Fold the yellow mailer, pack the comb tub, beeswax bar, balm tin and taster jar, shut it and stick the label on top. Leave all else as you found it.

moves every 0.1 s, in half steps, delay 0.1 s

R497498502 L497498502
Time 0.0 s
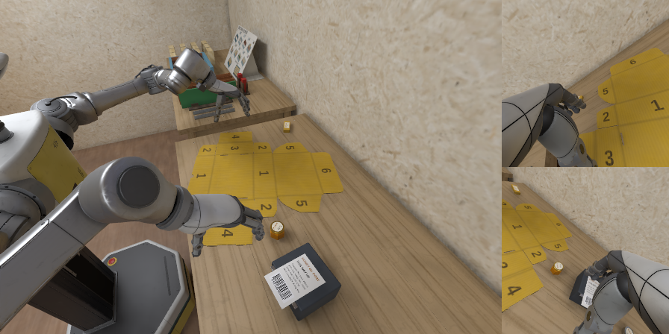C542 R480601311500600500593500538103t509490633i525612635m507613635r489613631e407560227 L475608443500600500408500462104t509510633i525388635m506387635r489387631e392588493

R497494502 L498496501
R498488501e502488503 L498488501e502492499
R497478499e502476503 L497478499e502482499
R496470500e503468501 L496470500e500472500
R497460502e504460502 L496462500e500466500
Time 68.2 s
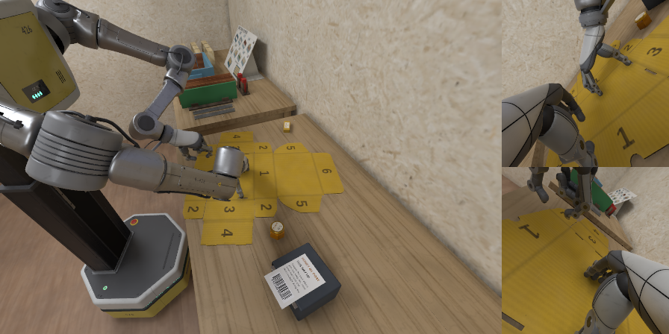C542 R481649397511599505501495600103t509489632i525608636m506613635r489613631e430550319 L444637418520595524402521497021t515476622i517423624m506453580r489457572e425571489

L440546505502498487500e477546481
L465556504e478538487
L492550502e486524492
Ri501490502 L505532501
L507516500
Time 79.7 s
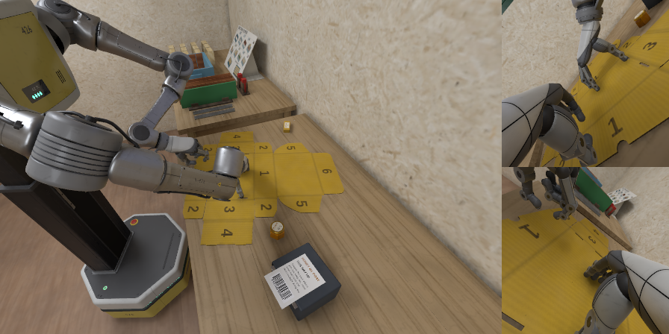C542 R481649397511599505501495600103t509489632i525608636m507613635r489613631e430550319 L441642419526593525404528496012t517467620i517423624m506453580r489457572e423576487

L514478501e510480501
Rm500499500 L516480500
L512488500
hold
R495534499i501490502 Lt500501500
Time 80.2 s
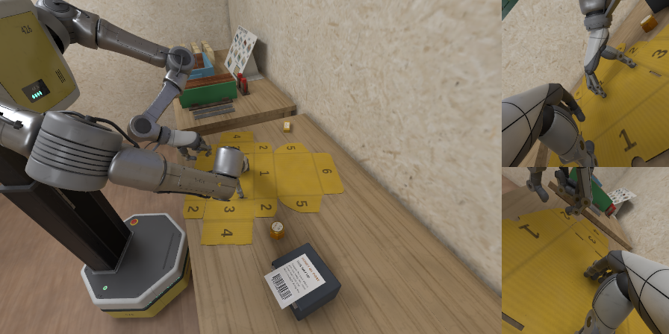C542 R481649397511599505501495600103t509489632i525608636m507613635r489613631e430550319 L444637419526593525404528496021t515475622i517423624m506453580r489457572e425572488

hold
hold
hold
hold
hold
hold
hold
hold
hold
hold
hold
hold
hold
Rm500498501
hold
hold
hold
hold
hold
hold
hold
Ri500490502
hold
Rm500498500
hold
hold
hold
Ri501490502
hold
hold
hold
Rm500499501
hold
hold
hold
hold
hold
hold
hold
hold
hold
hold
Rm501499500
hold
hold
hold
hold
hold
hold
hold
hold
hold
hold
Rm500500501
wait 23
Rm500501500
hold
hold
hold
hold
hold
hold
hold
hold
R495536499 L469522502500500504500
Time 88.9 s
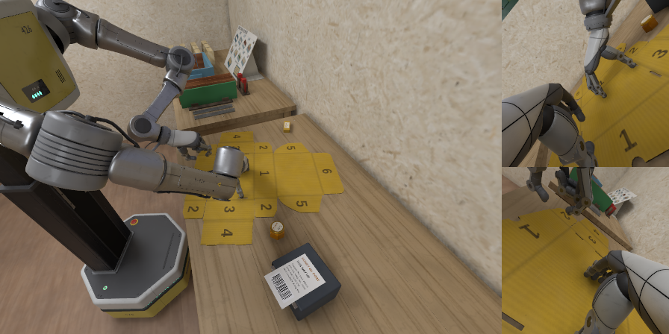C542 R481649397511599505501495600103t509489632i525608636m507613635r489613631e430550319 L444637419526593525404528496022t515476622i517423624m506453580r489457572e425572488

R495538499 L441544503500500507500e481536495
L453556503e481536492
L480556502499500503500
L500542500
L507524500
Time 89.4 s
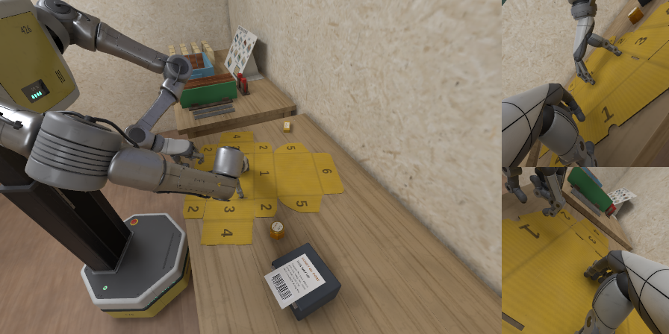C542 R481649397511599505501495600103t509489632i525608636m506613635r489613631e430551320 L435647419523594525403525496022t515476622i517423624m506453580r489457572e421579487

L507512500
L505508501
L505504501
L508504502
L513504502
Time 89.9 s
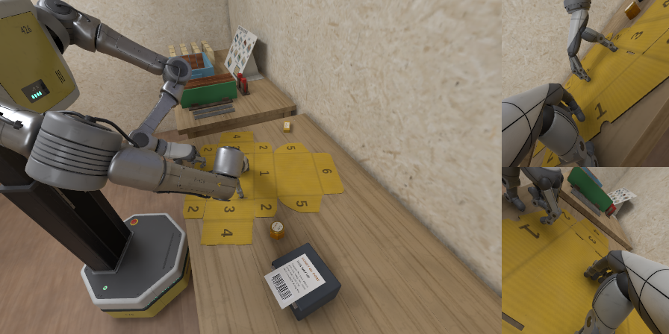C542 R481649397511599505501495600103t509489632i525608636m506613635r489613631e430551320 L436651419522594525403524496022t515477622i517423624m506453580r489457572e420581486

L515502502t500499501
L515502502
L515502502t500499501
L513502502
hold
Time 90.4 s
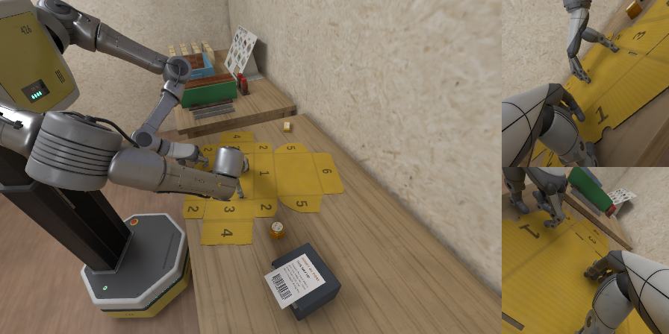C542 R481649397511599505501495600103t509489632i525608636m506613635r489613631e430551320 L439650419522594525403524496023t515478622i517423624m506453580r489457572e420580487

L507502503
L507502503t501496501
hold
L507502503t501495500
Lt501494500
hold
Lt501493500
Lt501493499
Lt502492499
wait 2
Lt502491499
hold
L507500503t502490499
L507498503e506492499
L508496502t502490498
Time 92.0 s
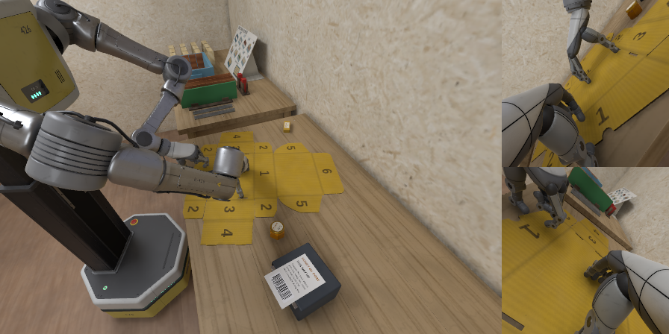C542 R481649397511599505501495600103t509489632i524608636m506613635r489613631e430551320 L439650419522594525403524496024t515478623i517423624m506453580r489457572e420580487

L509494504
hold
Lt502489497
L508498502
hold
